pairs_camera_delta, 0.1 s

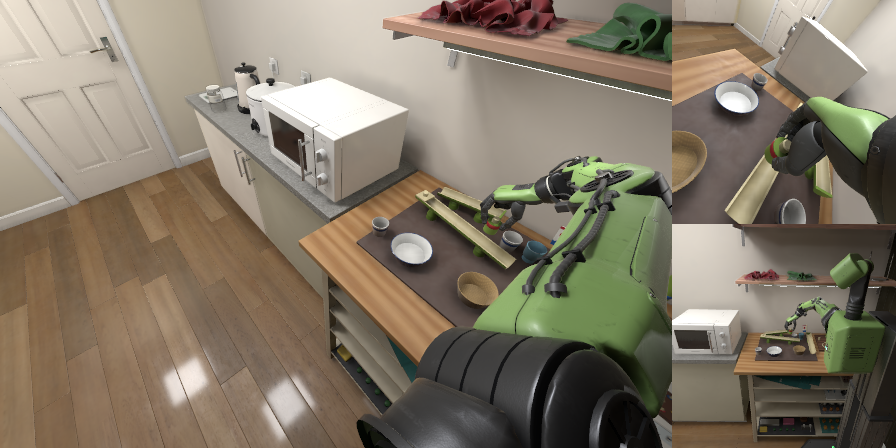R 433 -5 767, -4 71 70, -71 -51 48, 28, tips 15 24 124, 24 67 126, 6 67 126, -10 43 55. Base. Head -40 45. Camera 694, 0 -71 -70

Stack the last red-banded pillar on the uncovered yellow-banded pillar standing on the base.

position x=+1 y=+1 z=+0 rotation rx=+0.1 ry=+0.1 rz=+0.0 grip=-15 thumb thumb_x=+1 thumb_y=+21 thumb_z=-6 index index_x=-1 index_y=-13 index_z=-4 middle middle_x=+0 middle_y=-11 middle_z=-4 ring ring_x=+0 ring_y=+0 ring_z=+0 | base forward=-7 left=+0 turn_left=-0.4
